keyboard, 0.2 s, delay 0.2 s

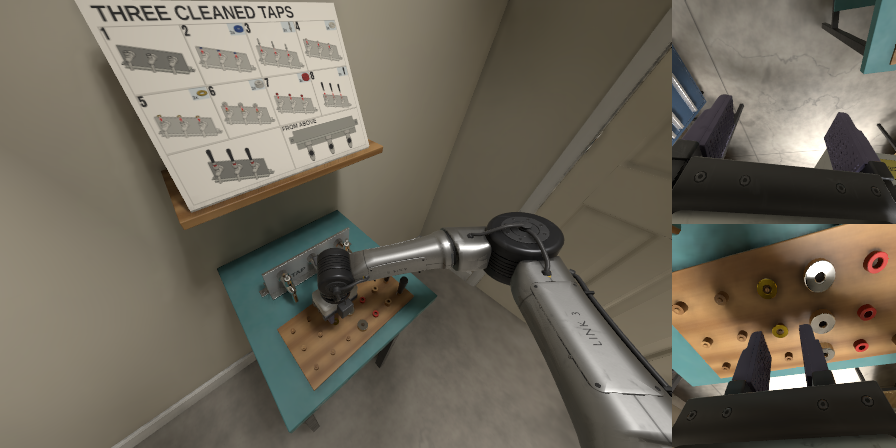R -2 556 259, 0 100 0, 80 0 60, 32. L -398 242 -10, 0 100 0, 95 0 32, 94. Base. Head -19 44. Camera 1417, 0 69 72, 100 0 0

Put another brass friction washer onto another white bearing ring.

R> d1 f1 s1
